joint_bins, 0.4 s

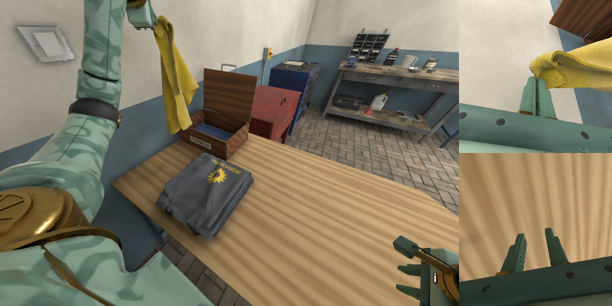R joints 68 60 -75 130 88 -100 9, 424 -240 945, 31 2 -95, 95 0 31, 30. L joints 86 58 -18 95 67 -126 -20, 512 580 1402, 71 60 -35, -27 -22 -94, 3. Torso joints 343. Base. Head 34 40. Camera 135 48 1389, 63 43 -64, 56 -83 0

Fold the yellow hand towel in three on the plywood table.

128 128 128 128 128 128 128 71 128 128 128 128 128 128 128 4 128 128 128 128 128 128
